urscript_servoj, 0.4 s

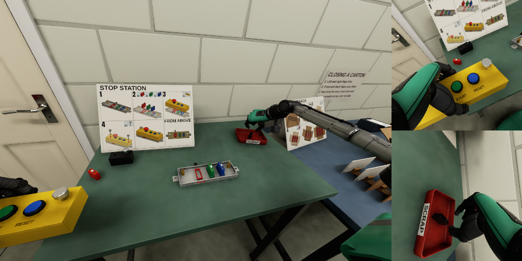R joints 80 78 -70 76 93 -45 -53, 597 -554 952, 30 -40 -87, 80 60 1, 16, tips 15 25 124, 15 69 125, 6 43 74, -10 40 66, -22 40 59. L joints 101 100 -81 141 92 -58 39, 383 233 1012, -6 -30 -95, -99 16 1, 68, tips 15 -5 125, 21 -88 125, 4 -88 126, -13 -87 122, -28 -90 108. Torso joints 226. Base. Camera 152 -33 1298, 78 -33 -53, -36 -93 5
servoj([1.3893, 1.3681, -1.2152, 1.3223, 1.6251, -0.7846, -0.9322]) # right
rq_move(213) # right
set_thumb([0.015, 0.025, 0.124]) # right
set_index([0.015, 0.069, 0.125]) # right
set_middle([0.006, 0.043, 0.074]) # right
set_ring([-0.010, 0.040, 0.066]) # right
set_little([-0.022, 0.040, 0.059]) # right
servoj([1.7625, 1.7509, -1.4158, 2.4559, 1.6004, -1.0098, 0.6845]) # left
rq_move(73) # left
set_thumb([0.015, -0.005, 0.125]) # left
set_index([0.021, -0.088, 0.125]) # left
set_middle([0.004, -0.088, 0.126]) # left
set_ring([-0.013, -0.087, 0.122]) # left
set_little([-0.028, -0.090, 0.108]) # left
set_torso([0.226])
set_base([0.000, 0.000, 0.0000])

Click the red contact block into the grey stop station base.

servoj([1.4074, 1.4570, -1.1596, 1.5574, 1.6645, -0.8721, -0.9444]) # right
set_ring([-0.010, 0.041, 0.065]) # right
servoj([1.7636, 1.7510, -1.4143, 2.4558, 1.6023, -1.0112, 0.6844]) # left
rq_move(113) # left
set_thumb([0.015, -0.036, 0.121]) # left
set_index([0.021, -0.070, 0.124]) # left
set_middle([0.004, -0.081, 0.125]) # left
set_ring([-0.013, -0.083, 0.122]) # left
set_little([-0.028, -0.089, 0.109]) # left
